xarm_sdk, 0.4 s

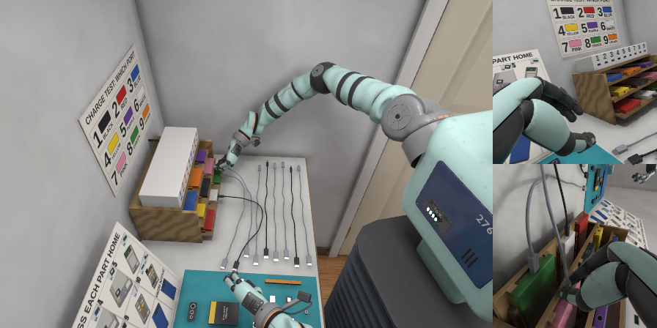R 454 -546 90, 73 -19 -65, 25 97 0, 0, tips 14 32 104, 14 46 105, 5 38 53. L 450 -99 142, 2 -72 -69, -78 42 -47, 26, tips 13 -20 104, 18 -58 105, 4 -58 105. Base. Camera 505 225 875, -14 -69 -71, -98 19 0
right.set_servo_cartesian([454.4, -546.1, 89.8, -179.6, 49.4, 166.0])
right.set_gripper_position(0)
right.move_thumb(13.7, 32.2, 103.8)
right.move_index(14.4, 45.5, 104.6)
right.move_middle(5.1, 37.7, 53.1)
left.set_servo_cartesian([449.7, -99.1, 142.0, -146.0, -33.3, -138.9])
left.set_gripper_position(270)
left.move_thumb(12.9, -20.2, 104.2)
left.move_index(17.6, -58.5, 105.2)
left.move_middle(3.6, -58.2, 104.7)
base.move(0.0, 0.0, 0.0)

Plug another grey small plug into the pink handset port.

right.set_servo_cartesian([450.1, -545.2, 89.6, -179.6, 49.4, 166.1])
right.move_thumb(12.1, 37.0, 101.8)
right.move_index(14.4, 40.5, 102.6)
right.move_middle(5.1, 37.7, 53.0)
left.set_servo_cartesian([449.7, -98.9, 142.0, -146.0, -33.2, -138.9])
left.set_gripper_position(275)
left.move_thumb(13.1, -19.8, 104.2)
left.move_index(17.6, -58.7, 105.3)
left.move_middle(3.6, -58.4, 104.8)
base.move(-0.1, -0.1, 0.0)
